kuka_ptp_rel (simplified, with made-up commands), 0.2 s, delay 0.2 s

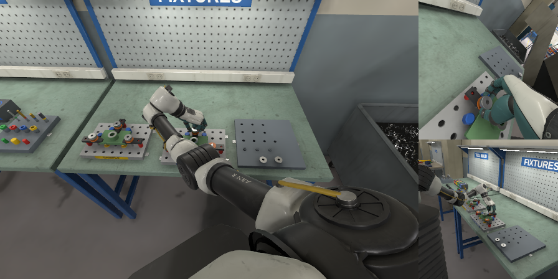R joints 50 -8 40 -40 -104 109, 572 -261 947, 0 0 -100, -30 -95 0, 24, tips 16 27 124, 24 66 126, 6 66 125, -11 43 56, -22 42 51. Torso joints 437. Base. Head -30 50. Camera 62 -41 1535, 55 -32 -77, -50 -87 0

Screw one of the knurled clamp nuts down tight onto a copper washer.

PTP_REL {A1 -7.29, A2 -0.49, A3 13.08, A4 -3.12, A5 5.69, A6 -17.73}
GRIP(35.2)
SET_thumb({thumb_x -0.6, thumb_y -4.1, thumb_z 0.2})
SET_index({index_x 0.1, index_y 4.1, index_z 0.3})
SET_middle({middle_x 0.0, middle_y 5.0, middle_z 0.3})
SET_ring({ring_x 0.1, ring_y -1.2, ring_z 1.6})
SET_little({little_x 0.1, little_y -0.6, little_z 1.1})
